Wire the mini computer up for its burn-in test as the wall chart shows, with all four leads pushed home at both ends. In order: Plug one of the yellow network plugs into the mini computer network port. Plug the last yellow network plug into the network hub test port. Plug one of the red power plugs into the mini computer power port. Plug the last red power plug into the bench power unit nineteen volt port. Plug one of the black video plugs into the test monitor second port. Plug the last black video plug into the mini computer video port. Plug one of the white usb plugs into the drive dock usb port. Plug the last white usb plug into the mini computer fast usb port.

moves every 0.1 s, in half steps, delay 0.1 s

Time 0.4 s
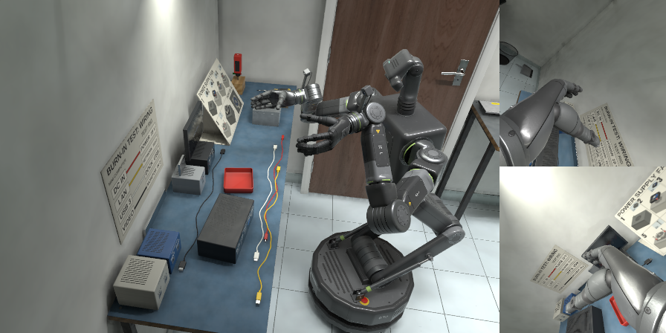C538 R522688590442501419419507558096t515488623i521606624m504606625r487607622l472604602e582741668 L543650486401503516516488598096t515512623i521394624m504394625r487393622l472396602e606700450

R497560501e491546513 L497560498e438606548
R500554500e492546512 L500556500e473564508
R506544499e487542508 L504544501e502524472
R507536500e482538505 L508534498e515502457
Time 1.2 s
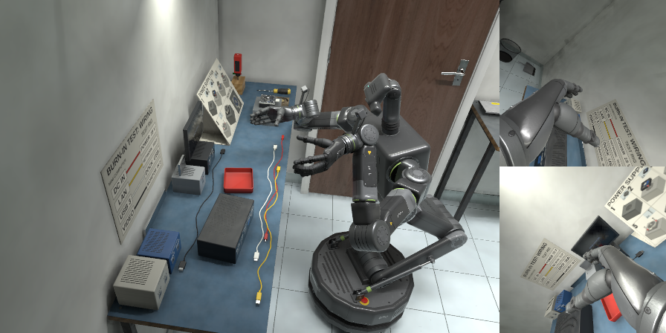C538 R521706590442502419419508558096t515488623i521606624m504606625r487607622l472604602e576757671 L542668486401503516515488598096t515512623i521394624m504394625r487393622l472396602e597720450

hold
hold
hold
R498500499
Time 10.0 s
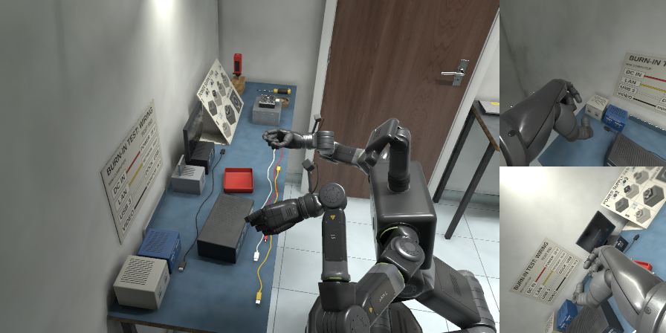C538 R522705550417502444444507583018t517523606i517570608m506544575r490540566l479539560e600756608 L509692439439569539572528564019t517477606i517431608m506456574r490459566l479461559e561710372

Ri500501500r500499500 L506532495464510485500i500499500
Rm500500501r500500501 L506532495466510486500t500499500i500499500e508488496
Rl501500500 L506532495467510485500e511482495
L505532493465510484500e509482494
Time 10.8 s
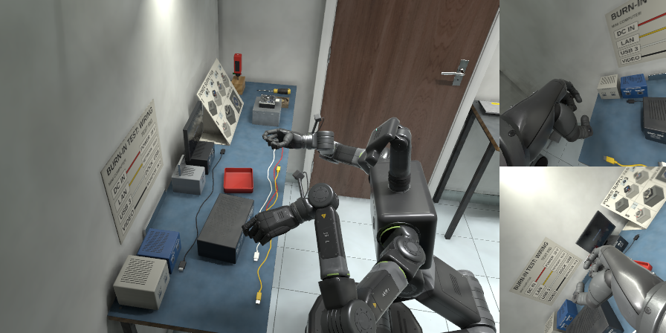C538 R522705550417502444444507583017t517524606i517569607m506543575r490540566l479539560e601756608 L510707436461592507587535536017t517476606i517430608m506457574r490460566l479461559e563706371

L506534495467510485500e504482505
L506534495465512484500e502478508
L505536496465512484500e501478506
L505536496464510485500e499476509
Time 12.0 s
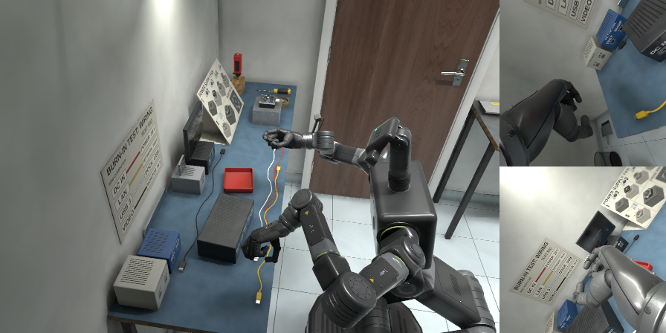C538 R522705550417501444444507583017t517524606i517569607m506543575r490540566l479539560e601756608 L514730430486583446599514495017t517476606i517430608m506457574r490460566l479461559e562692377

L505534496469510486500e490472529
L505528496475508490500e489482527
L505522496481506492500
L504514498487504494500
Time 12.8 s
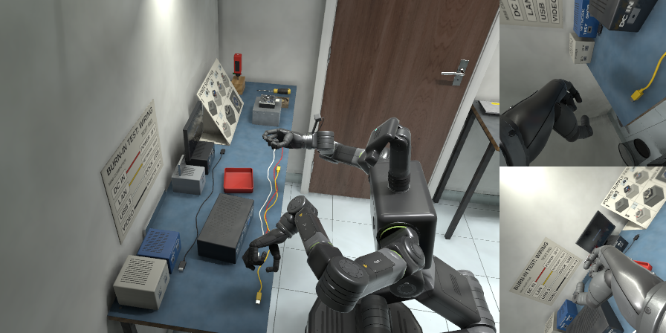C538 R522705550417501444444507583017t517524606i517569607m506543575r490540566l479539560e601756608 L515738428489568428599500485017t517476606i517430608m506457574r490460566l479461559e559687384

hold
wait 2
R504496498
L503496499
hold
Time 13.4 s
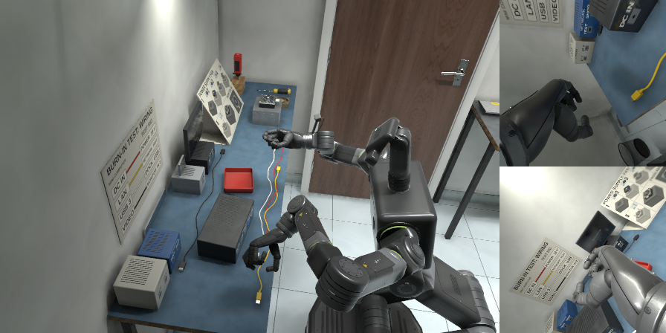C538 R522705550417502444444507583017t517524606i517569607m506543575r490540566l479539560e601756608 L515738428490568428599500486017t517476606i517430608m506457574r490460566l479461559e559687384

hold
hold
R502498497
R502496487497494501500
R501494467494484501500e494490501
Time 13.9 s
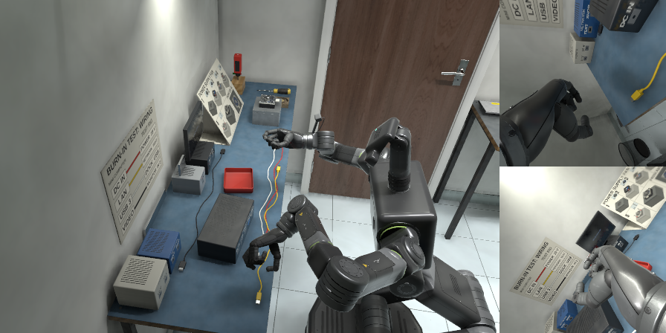C538 R522705550417501444444507583017t517524606i517569607m506543575r490540566l479539560e600756607 L515737429490568428599500486017t517476606i517430608m506457574r490460566l479461559e559687384

R502490441490474500500e491480506
R508490418487462498500e485470507
R515490396482452495500e484466506
R525492382475442490500e481460506
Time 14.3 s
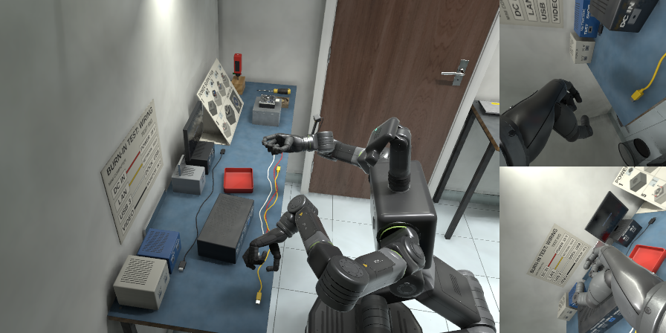C538 R523704536430497428429514569017t517524606i517569607m506543575r490540566l479539560e598753608 L515738428490568428599500486017t517476606i517430608m506457574r490460566l479461559e559687384

R540490375469436486500e484452509
R552492374464432478500e483448510
R565490380459432467500e483440510
R572488392454432457500e486436510
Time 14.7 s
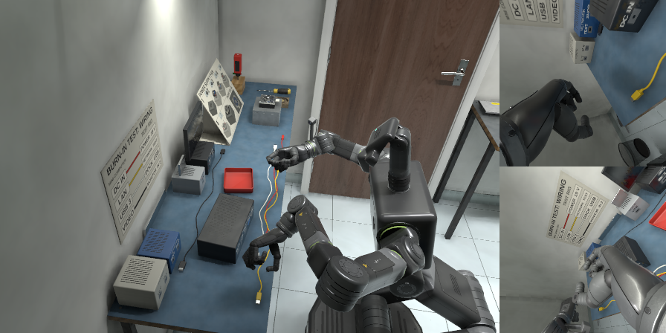C538 R532702511465484408410534528017t517524606i517569607m506543575r490540566l479539560e594744609 L515738428490568428599500486017t517476606i517430608m506457574r490460566l479461559e559687384

R576484407450434449500e492432509
R572476426449440441500e496430509
R561468447446448434500e499428509
R545458466445456428500e503428509
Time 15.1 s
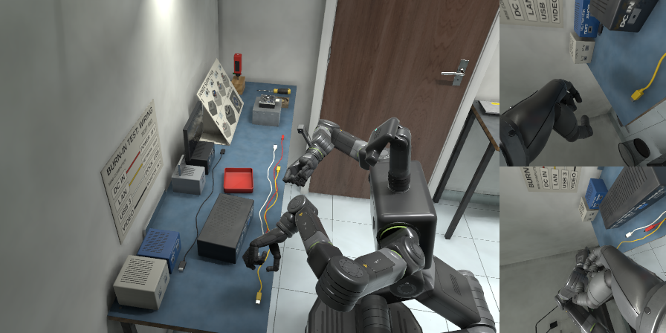C538 R547697493495458409428565474017t517524606i517569607m506543575r490540566l479539560e591732610 L515737428490568428599500486017t517476606i517430608m506457574r490460566l479461559e559687384

R528454483445464428500e507432507
R513450499445472431500e511436505
R496452509446480434500e511446505
R482454519448486438500e512450503
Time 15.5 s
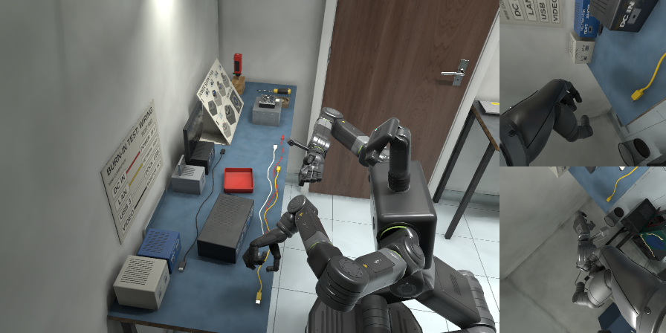C538 R551687491486431429473571435017t517524606i517569607m506543575r490540566l479539560e593719612 L515738428490568428599500486017t517476606i517430608m506457574r490460566l479461559e559687384

R472456527451492445500e513452502
R472464530457494453500e512466501
R472470530464498464500e512470501
R476478527471500471500e511480502
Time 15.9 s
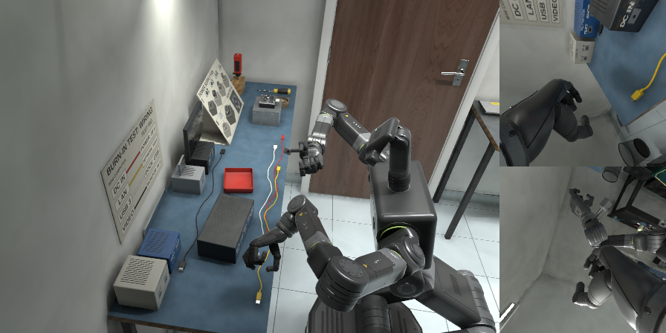C538 R545679498462421452500551414017t517524606i517569607m506543575r490540566l479539560e595709613 L515737428490568428599500486017t517476606i517430608m506457574r490460566l479461559e559687384

R483484522480500479500e509486501
R491490513488500489500
hold
R502498501
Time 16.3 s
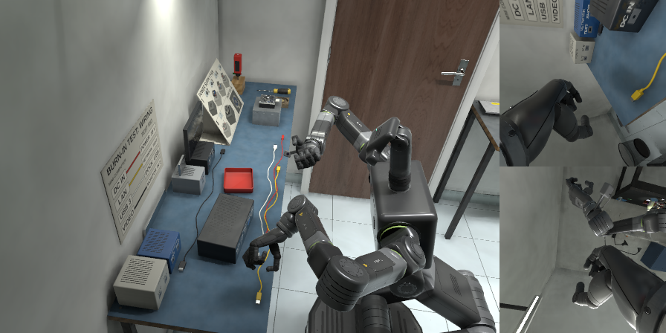C538 R541676502452421462506540408017t517524606i517569607m506543575r490540566l479539560e597706613 L515737428490568428599500486017t517476606i517430608m506457574r490460566l479461559e559686384

R503498499500500500500
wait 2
R503498499
R498496503497502498500
R492492509491502492500
R486488517483502486500e502496501
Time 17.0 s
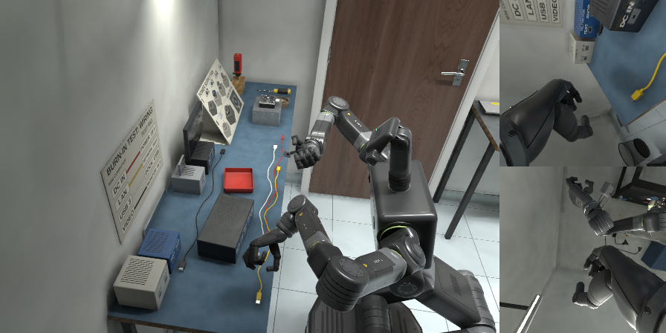C538 R541676502451421463506539408017t517524606i517569607m506543575r490540566l479539560e597706613 L515738428490568428599500486017t517476606i517430608m506457574r490460566l479461559e559686384

R476484527477504480500e506490502
R467484538471506475500e506492502
R460482548464508471500e506494502
R451488558458512466500e505496503
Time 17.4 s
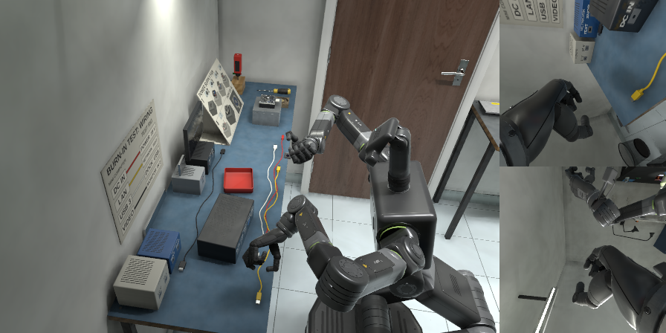C538 R535674508441423476508524403017t517524606i517569607m506543575r490540566l479539560e598705613 L515737428490569428599500486017t517476606i517430608m506457574r490460566l479461559e559687384

R443494573454516461500e508492503
R438504584449520458500e508492503
R435514596446526456500e506492502
R435526606442532453500e507488500 Le501496503
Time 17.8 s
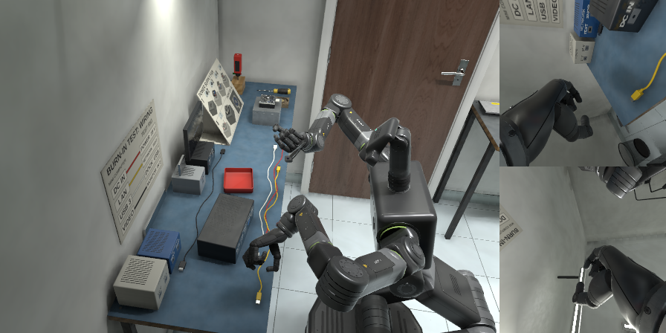C538 R523674523421438505500492400017t517524606i517569607m506543575r490540566l479539560e600704614 L515738428490568428599500486017t517476606i517430608m506457574r490460566l479461559e559687384

R441544615441536452500e510488500
R447562624441542452500e511490502
R460576625443546452500e508490498
R478590625445550450500e511492502
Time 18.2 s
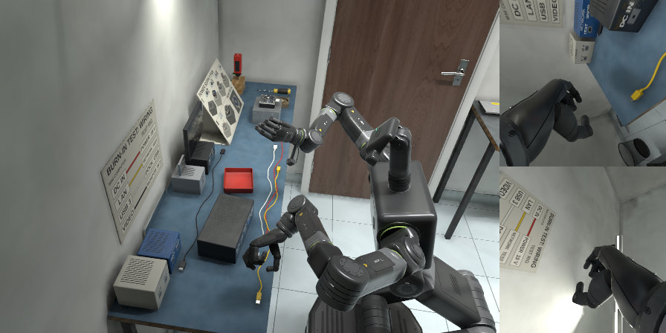C538 R510683547413476543469458414017t517524606i517569607m506543575r490540566l479539560e602702614 L515738428490568428599500486017t517476606i517430608m506457574r490460566l479461559e559686384

R497598621447554449500e509492501
R514602614452556450500e509490501
R534602603458556452500e508486498
R550600590462554452500e508488498
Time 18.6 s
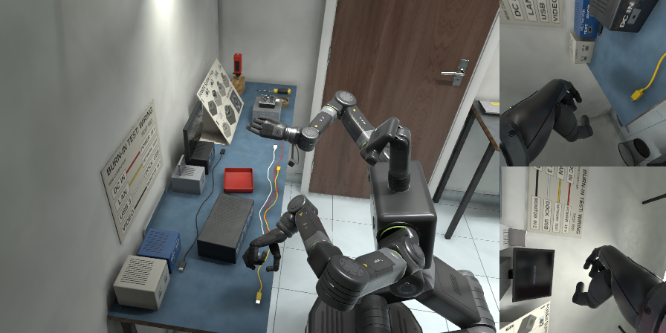C538 R509704573434524571429451450017t517524606i517569607m506543575r490540566l479539560e604701615 L515737429490568428599500486017t517476606i517430608m506457574r490460566l479461559e559686384

R562590576468552454500e507492500
R569580562472550456500e504490498
R572570551477546460500e506490499
R569556537482540463500e503494499
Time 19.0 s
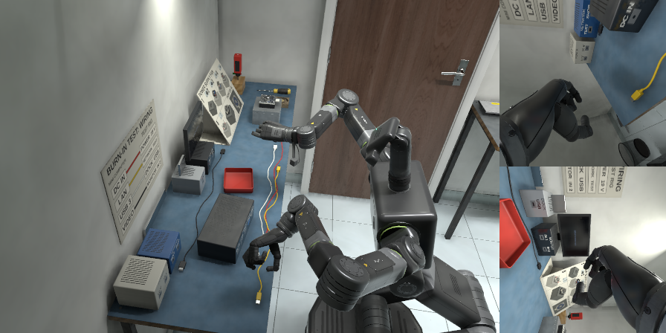C538 R521725589474557578405470490017t517524606i517569607m506543575r490540566l479539560e607699615 L515737429490568428599500486017t517476606i517430608m506457574r490460566l479461559e559686384

R566544528485534468500e503496499
R557532520489528473500e503494499
R547524513493522478500e501492498
R534514506494514484500
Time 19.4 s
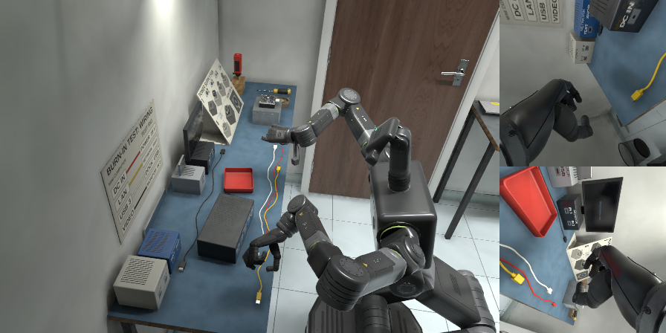C538 R535735596506567574402492516017t517524606i517569607m506543575r490540566l479539560e608698615 L515737429490568428599500486017t517476606i517430608m506457574r490460566l479461559e559686384

R519506504497508491500
hold
hold
R501498498
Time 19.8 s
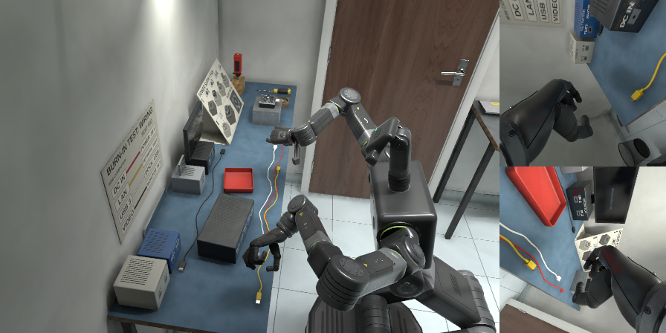C538 R540738597516568571403500523017t517524606i517569607m506543575r490540566l479539560e609698615 L515737429490568428599500486017t517476606i517430608m506457574r490460566l479461559e559686384

hold
hold
R503516499 L503518499
R503538499 L502540504
R503568499500498500500 L503570507
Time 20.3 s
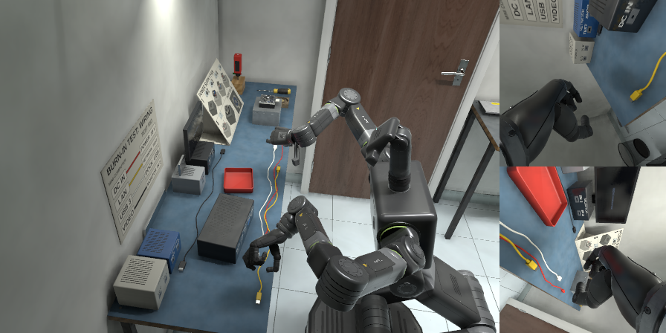C538 R540740597517568571403500523017t517524606i517569607m506543575r490540566l479539560e608698615 L515740429490569428599500486017t517476606i517430608m506457574r490460566l479461559e559687384

R501584498500496500500 L500586510
R503584499500494500500e491530503 L502586508500502500500
R503572499e488518499 L503574507
R504554498e490512500 L504554505
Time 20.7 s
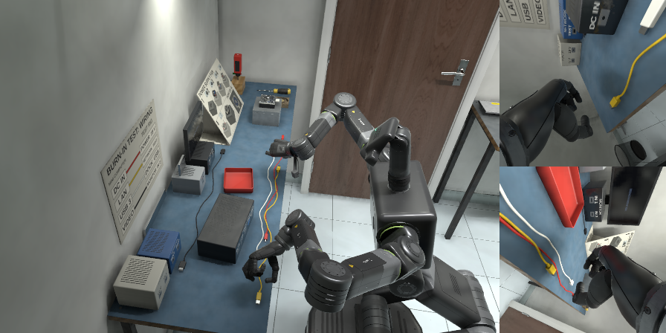C538 R540754597515568572402500521017t517524606i517569607m506543575r490540566l479539560e607704616 L515754430490568428599500485017t517476606i517430608m506457574r490460566l479461559e552694388

R504538498500498500500e492512502 L505538503
R501518498e497510501 L503520502e490506510
hold
R503498499
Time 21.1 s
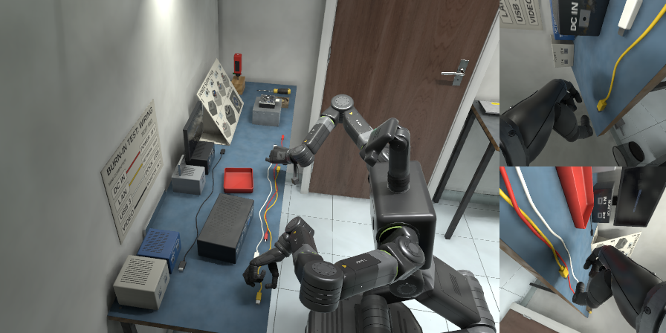C538 R540763597514568572402500519017t517524606i517569607m506543575r490540566l479539560e605706616 L515763431489568428599500485017t517476606i517430608m506457574r490460566l479461559e549698390

L501500498500500500500
hold
R501502498t500501500 L501504498
R501510498t500504499i500496499m500500499r500500499l500500499 L501510498
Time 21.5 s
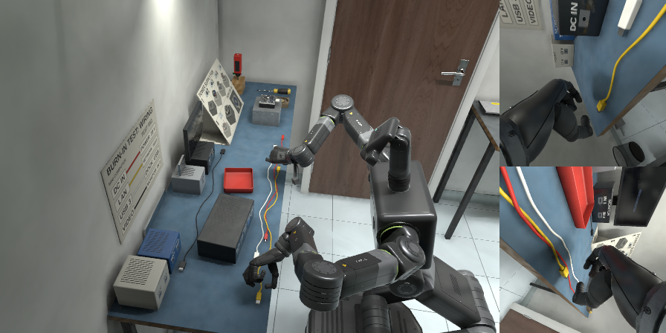C538 R540763597514568572402500519017t517524606i517569607m506543575r490540566l479539560e605706617 L515763431489568428599500485017t517476606i517430608m506457574r490460566l479461559e549697390

R501522498500498500500t500502500i500498500l500499500 L503522499
R504532498500496500500t500503500i500497500l500499500 L501534498500502500500
R504536498t501508498i501493497m500500497r500501498l500500498 L501538498
R504532498t500499500i500499500m500500501r500500501l500501500 L503534499
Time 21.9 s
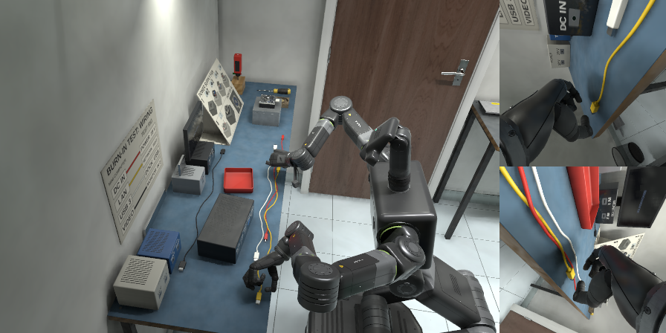C538 R541768597513568572402500518012t517527606i517566607m506543574r490540566l479539559e605708617 L515769431489568428599500484017t517476606i517430608m506457574r490460566l479461559e548700391

R503526499t500498501i500502501r500500501l500500501 L502526501
R503518499 L500518500
R504510498 L501510498
R509504497
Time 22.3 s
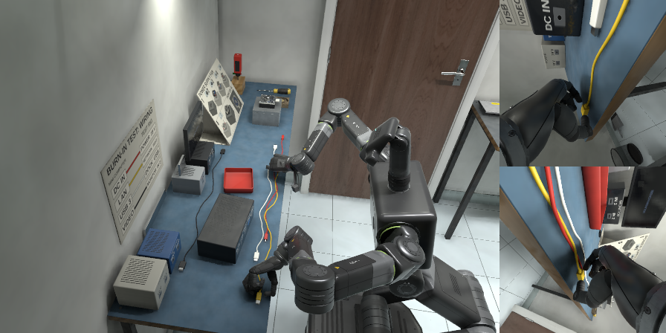C538 R541774597513568572402500518012t517527606i518566607m506543574r490540566l478539560e603711617 L515774432489568428599500484017t517476606i517430608m506457574r490460566l479461559e546704392

R512500496
R514498497
R511498498
hold
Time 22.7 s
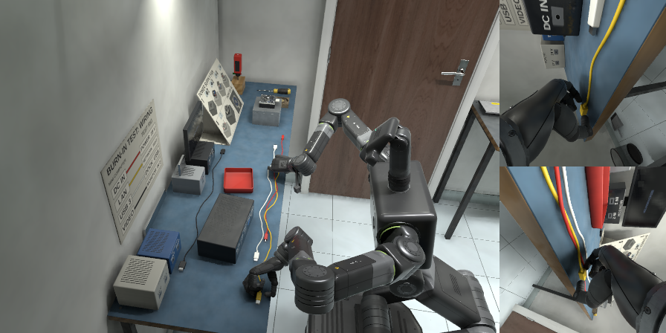C538 R543774596513568572402500518013t517527606i518567607m506543575r490540566l478539560e604711617 L515774431488568428599500484017t517476606i517430608m506457574r490460566l479461559e546704392

hold
hold
R498498499 L503500499
R496502499501500503500 L503504499
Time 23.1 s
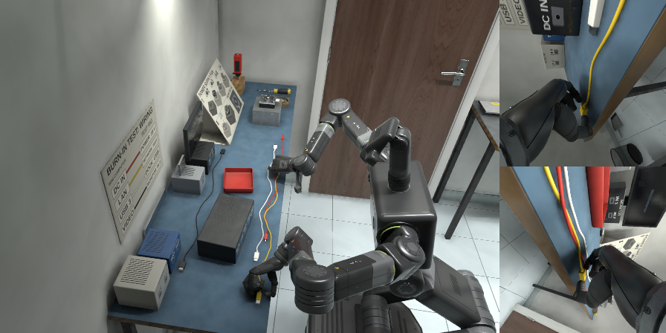C538 R543774596513568572402500518013t517527606i518567607m506543575r490540566l478539560e604712617 L515774431489568428599500484017t517476606i517430608m506457574r490460566l479461559e546704392

R496506499e492496497 L502508501e495500507
R498508499 L502510501e495500507
R501498498 L501498498
Re502506501 L501496498
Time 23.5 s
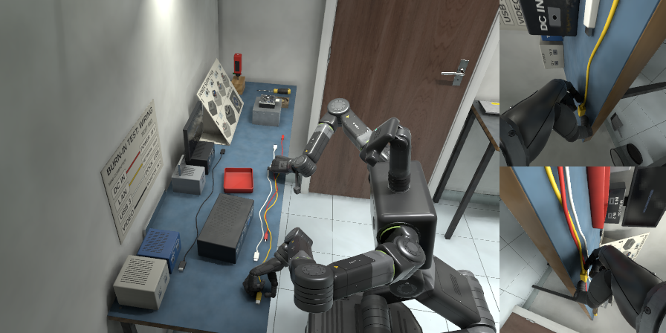C538 R542775596512568572402499518012t517527606i518566607m506543575r490540566l478539560e603711616 L515775432488568428599500484017t516476606i517430608m506457574r490460566l479461559e546704393

L501496498
Ri499501501
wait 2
Rt501502500i500499500 Lt500499500i500502500
R500498500t501505500i501495500 Lt501495500i501505500
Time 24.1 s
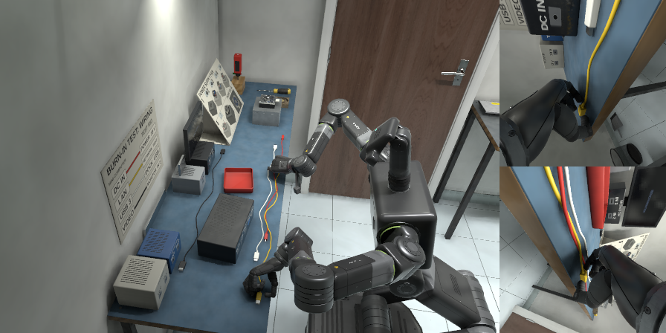C538 R542775596512568572402499518013t517527606i517567608m506543575r490540566l478539560e604712617 L515775432488568428599500484017t517476606i517430608m506457574r490460566l479461559e546704393

hold
R502498501i500495500 Li500505500
Rt500502500i501494500 Li500505500
Lt500499500i500505500
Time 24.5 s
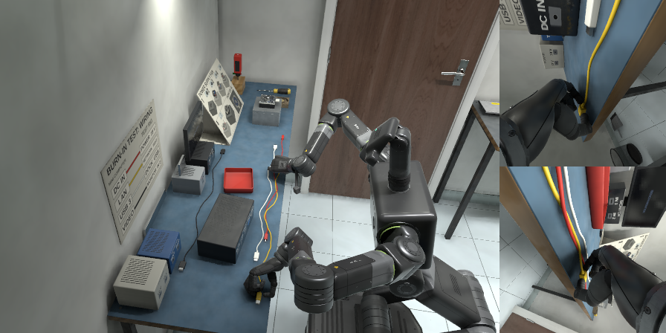C538 R542775596512568572402499518006t518531606i518563608m506543575r490540566l478539560e603712617 L515775432489568428599500484010t518471606i518435608m506457574r490460566l479461559e546704393

Rt500502500i501494499 Lt500498500i501505500
Rt500501499i500496498 Lt500497500i501505500
Rt501510495i502488493m500500497r500500498l501501498 Lt500496500i501505500
Rt502518490i504482488r500500497 Lt500499499i500502499
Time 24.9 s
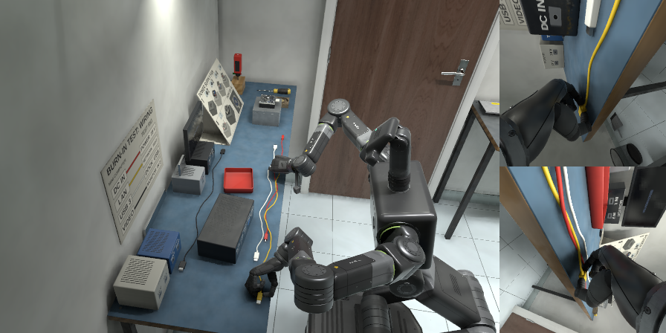C538 R542775596512568572402499518004t517532607i518559608m506543575r490540566l478539560e604712617 L515775432488568428599500484005t518469606i518441608m506457574r490460566l479461559e546704393

Rt502516492i503484491m500500497r500500497l501500497 Lt501491495i502509494m500500498r500500498l500500499
Rt502514493i503485492m500500497r500500497l501500497 Lt502485492i503514490m500500497r500500497l500500497
Rt502517491i503483490m500500497r500500497 Lt501489495i502511494m500500497r500500497l501500497
Rt502519489i503481488m500500497r500500497l500500498 Lt500492496i501509495m500500497r500500497
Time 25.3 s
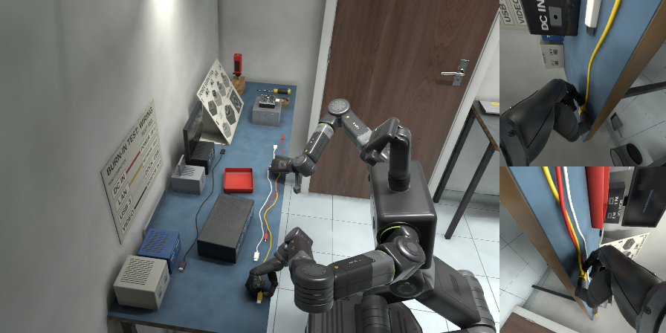C538 R542775596512568572402499518003t518533606i519559608m506543571r490540563l479539556e604712617 L515775432488568428599500484003t518467606i519442608m506457572r490460564l478460558e546704393

Rt502521487i504479486m500500497r500500497l500500498 Lm500500497r500500497l501499498
Rt503522486i505478485m500500497l500500498 Lm500500497l500500498
Rm500500497r500501497l500501498 Li502510494m500500497r500500497l500500498
Rm500500497l500501498 Lm500500497l500500498
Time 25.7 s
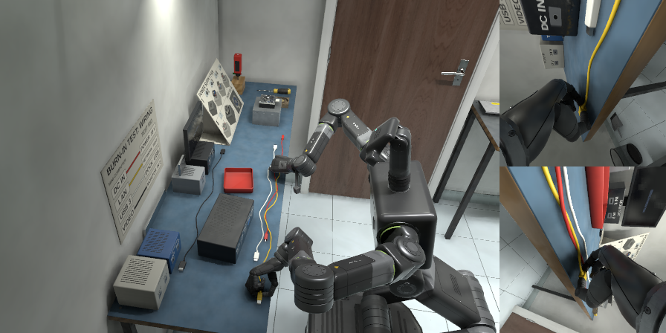C538 R542775596512568572402499518003t517533607i518559609m506543567r491540559l479539554e604712617 L515775432489568428599500484003t518467606i518441608m506457569r490460561l479460555e546704393

Lm500500497r500499497l500499498
Ri505478484m500501498r499501499l500501499
Lm500499498r500499498l500499498
hold
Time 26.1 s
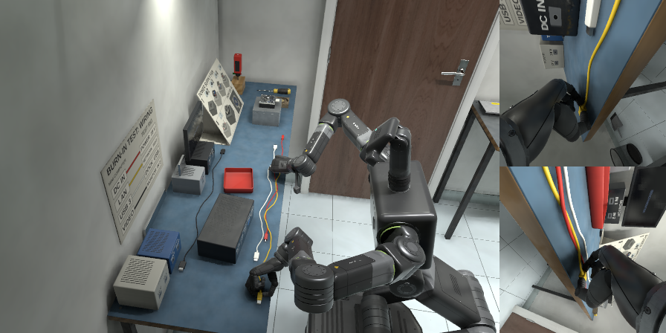C538 R542775596512568572402499518003t517533607i518559609m506544563r490541557l478541552e604712617 L515775432489568428599500484003t518467606i518441608m506457565r490459558l478459552e546704393

Rm500501500r500501499l500501499
Lm500499499r500499499
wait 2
R502492497 L501492498
R500482493 L501482496
R499462484t502521487i504479486r500501500 L500466490
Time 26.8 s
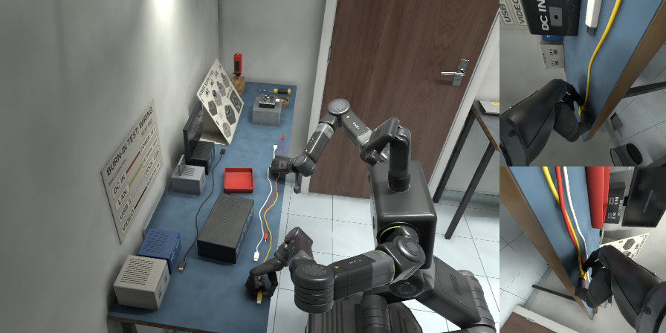C538 R542774596513568572402500518003t518533607i518559609m506545563r490542556l478542551e604712617 L515774432489568428599500484004t518467606i518441608m506455563r490458556l478459551e546704393

R495448475t502517490i504483489m500500499r500501499 L500456483
R493450454t501512493i502487492m500500498l500500499 L498452467
R490460437t501511494i502488493m500500499e444470469 L497456452
R487472423 L493468439
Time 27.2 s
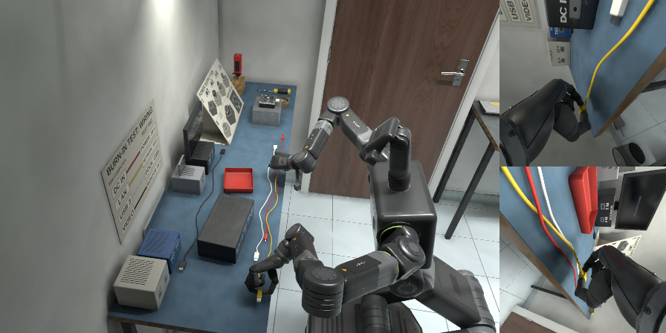C538 R541767592512568572402499518003t518533607i518558609m506545562r490543555l478542550e601708615 L515767428488568428599500484004t518467606i518441608m506455563r490458556l478459551e550700388

R486478418m500500501l500500501 L490480433
R487486416 L491486428
R486490418e425474436 L492488429
R486492418e429458427 L492490429
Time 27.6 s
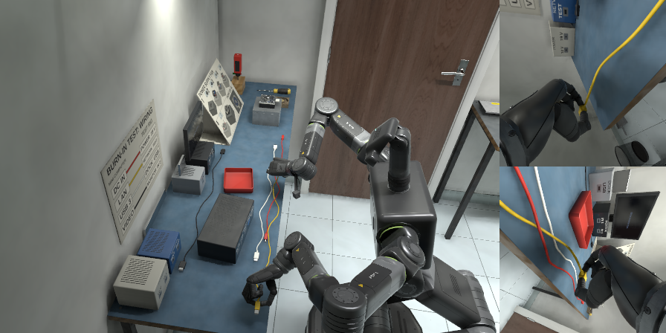C538 R538762574512568572402499517004t518533607i518558609m506545562r490543555l478542551e586704606 L512762414489568428599500484004t518467606i518441608m506455563r490458556l478459551e560701375

R486492418500500500500e435446414 L492492429e561536442
R488496419e441446409 L492496429e561552442
R488498419e449448405 L492498429e561548450
R488498419e457452400 L491498431
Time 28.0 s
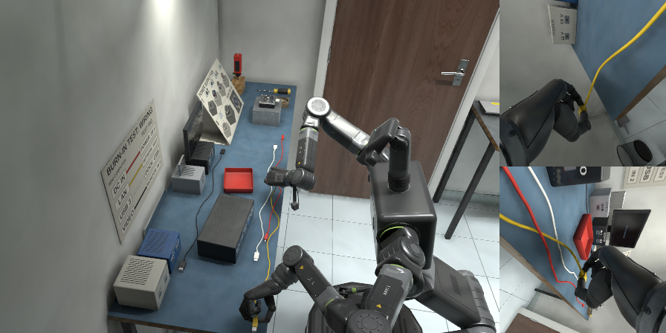C538 R535762557512568572402499518004t518533607i518558609m506545562r490543555l477542551e573695589 L511762400489568428599500484004t518467606i518441608m506455563r490458556l478459551e573707363

R488498419e463456398 L491496431
R486498421e468474408 L491496431499502502500
R486498421e470494419 L491496431
R486500421 L493498432t500491495i502511493r499499500l500499500
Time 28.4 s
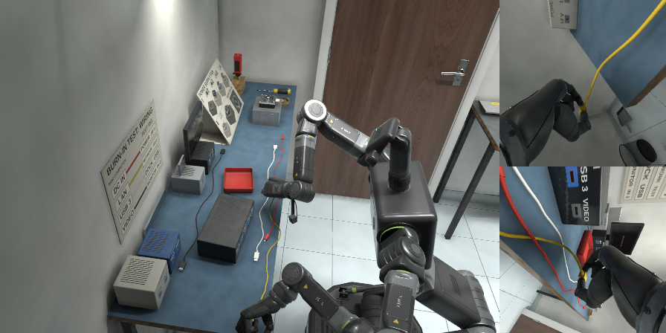C538 R532761541513568572402499518004t518533607i518558609m506545562r490543555l477542551e565686569 L508762385488568428599500484004t518467606i518441608m506455563r490458556l478459551e585714355

R486498421 L491498431t500492496r499499499
R486496421 L492496434t500491495
R488498422 L492496434t500492496i502510494
R489500424 L492496437
